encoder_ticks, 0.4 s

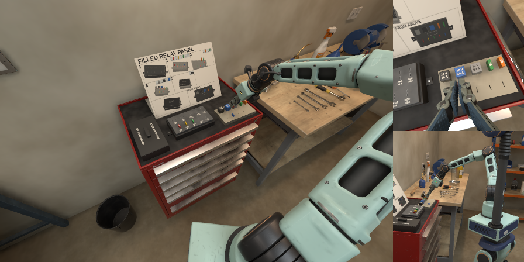R joints 53 50 67 103 127 -34 0, 635 19 97, 43 27 -86, 54 -84 1, 3. Torso joints 436. Camera -2 142 609, 65 6 -76, 9 -100 0
2654,2621,2815,3222,3495,1665,2051,3,436

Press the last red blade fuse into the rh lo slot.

2563,2513,2789,3324,3484,1736,2215,0,436
